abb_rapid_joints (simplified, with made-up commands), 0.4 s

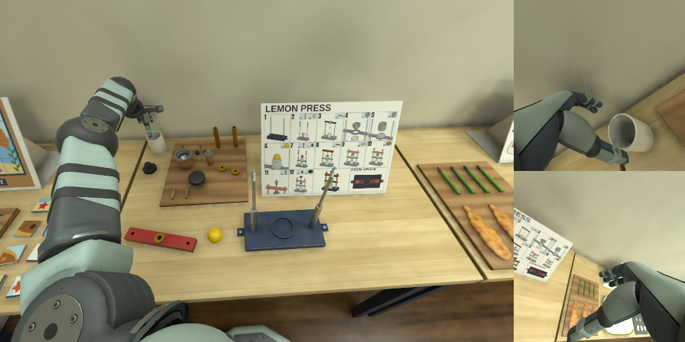R joints 160 -7 -41 52 -77 -52 54, 519 -213 1376, 0 0 -100, 100 0 0, 81, tips 13 -10 103, 18 89 104, 3 90 105, -11 90 102. L joints 105 54 39 31 41 -17 -51, 540 685 960, -1 0 -100, -70 -71 0, 74, tips 12 4 105, 20 -83 105, 6 -83 105, -8 -34 55. Torso joints 748. Base. Head 26 49. Camera 123 37 1478, 59 29 -76, 44 -90 0
T_ROB_R: MoveAbsJ [159.6,-7.4,-40.6,52.0,-76.9,-51.9,54.0], v10, fine, tool0;
T_ROB_R: g_MoveTo 80.6;
T_ROB_R: Set_thumb [12.5,-10.3,103.3];
T_ROB_R: Set_index [17.8,89.0,104.3];
T_ROB_R: Set_middle [3.3,89.6,105.3];
T_ROB_R: Set_ring [-10.6,89.9,102.2];
T_ROB_L: MoveAbsJ [105.3,54.1,39.4,31.1,41.3,-16.9,-50.8], v10, fine, tool0;
T_ROB_L: g_MoveTo 74.0;
T_ROB_L: Set_thumb [12.3,3.8,104.8];
T_ROB_L: Set_index [20.4,-83.0,105.5];
T_ROB_L: Set_middle [5.6,-82.7,105.2];
T_ROB_L: Set_ring [-8.3,-33.5,55.3];
Set_torso [748.0];
Set_base [0.0,0.0,0.0];
Set_head [26.3,49.1];

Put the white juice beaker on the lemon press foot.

T_ROB_L: MoveAbsJ [105.6,54.3,39.5,31.8,41.4,-16.3,-50.7], v10, fine, tool0;
T_ROB_L: Set_thumb [12.4,3.8,104.8];
T_ROB_L: Set_middle [5.5,-83.1,105.1];
T_ROB_L: Set_ring [-8.3,-33.5,55.4];
Set_base [0.1,0.0,0.0];
Set_head [26.2,49.0];
